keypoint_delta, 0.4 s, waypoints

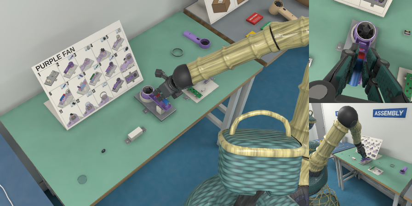R 30 1083 880, -34 86 37, 74 1 67, 17. Base. Camera 1189, 0 79 61, 100 0 0

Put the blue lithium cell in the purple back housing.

R495512506508500506496500494 B500500500
